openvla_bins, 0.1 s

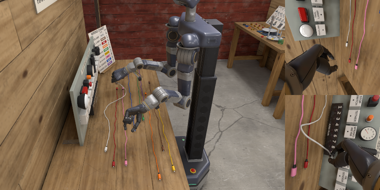R -216 -107 1724, -59 30 75, -63 41 -66, 2, tips 15 36 125, 16 60 126, 6 45 64, -10 42 57, -22 42 51. L -68 173 1176, -28 92 -27, 93 19 -31, 13, tips 15 -27 124, 15 -66 125, 6 -44 74, -10 -40 66, -21 -39 60. Base. Camera 1733, 0 -85 -52

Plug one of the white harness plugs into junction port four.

125 136 115 128 115 120 0 129 129 127 128 128 128 128 128 128 128 128 128 128 128 128 128 128 128 128 128 128 33 128 128 128 128 128 128 128 128 128 128 128 128 128 128 128 128 128 128
